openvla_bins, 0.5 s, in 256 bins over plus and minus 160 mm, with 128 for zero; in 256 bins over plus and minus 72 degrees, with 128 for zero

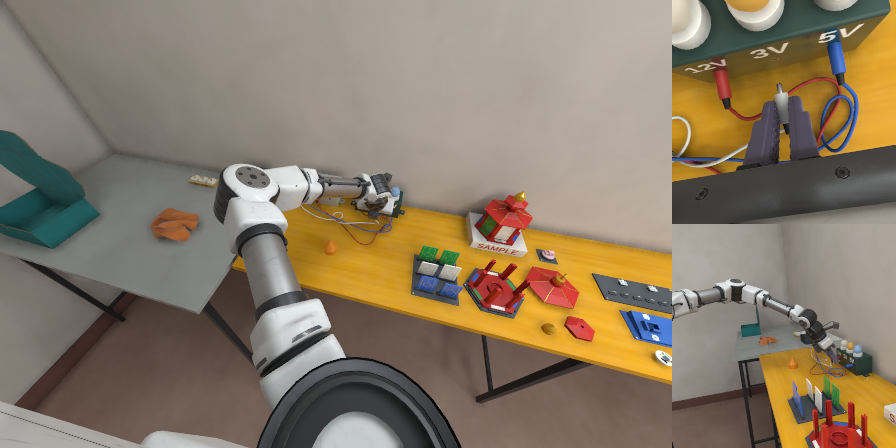R 139 -37 865, 14 26 96, 96 20 -19, 10. Camera 653, 0 -69 -72

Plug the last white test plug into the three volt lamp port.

132 120 142 123 127 130 0
